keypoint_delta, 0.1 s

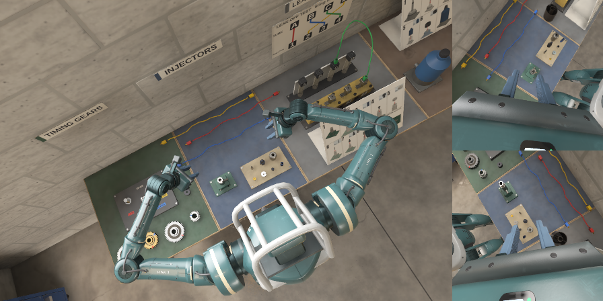R 12 1185 424, -48 88 -5, -12 -1 99, 36. L -307 1181 269, 35 84 41, 76 1 -66, 36. Base. Camera 1535, -13 95 28, 99 14 0

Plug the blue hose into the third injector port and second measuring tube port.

R483510508535517509528512508 L504509518476520474480517479
